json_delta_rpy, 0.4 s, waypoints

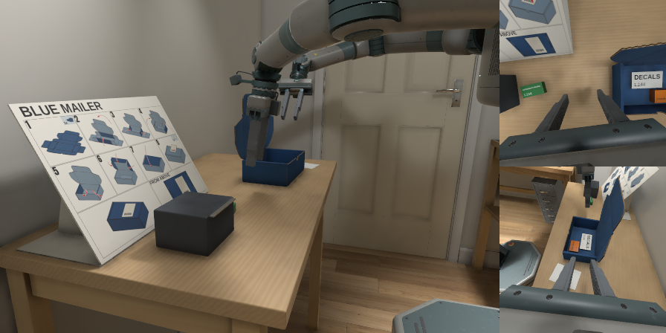R 687 -210 942, 3 68 -73, 100 -5 0, 36. L 698 194 863, 14 0 -99, 3 -100 0, 71. Base. Camera 441 1036 1055, 30 -92 -24, -95 -31 0

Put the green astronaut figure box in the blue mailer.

{"right": {"position": {"x": -0.1, "y": 0.4, "z": 0.1}}, "left": {"position": {"x": 25.5, "y": 168.0, "z": -20.6}, "rotation": {"roll": 0.1, "pitch": -0.2, "yaw": 3.6}}, "base": {"forward": 0.1, "left": -0.1, "turn_left": 0.0}}
